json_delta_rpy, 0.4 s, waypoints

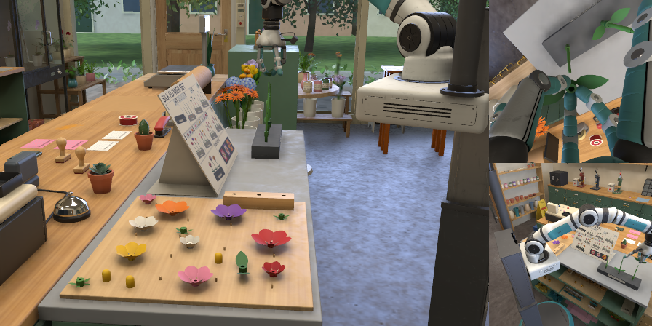R 672 -336 248, 1 5 -100, 88 47 3, 11, tips 0 -13 146, 104 -34 137, 8 12 146, -8 10 145, -97 -31 140. Base. Camera -220 1408 484, 47 -83 -29, -87 -50 1

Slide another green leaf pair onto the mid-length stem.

{"arm": {"position": {"x": -3.9, "y": 1.3, "z": -20.5}, "rotation": {"roll": 0.1, "pitch": 0.1, "yaw": 10.4}, "grip": 0.00, "thumb": {"thumb_x": 0.0, "thumb_y": 2.2, "thumb_z": -1.1}, "index": {"index_x": 0.0, "index_y": -0.1, "index_z": 0.2}, "middle": {"middle_x": -2.2, "middle_y": -3.4, "middle_z": -1.8}, "ring": {"ring_x": 0.8, "ring_y": -1.0, "ring_z": -0.6}, "little": {"little_x": -0.1, "little_y": 0.0, "little_z": -0.1}}, "base": {"forward": -0.1, "left": 0.0, "turn_left": 0.0}}
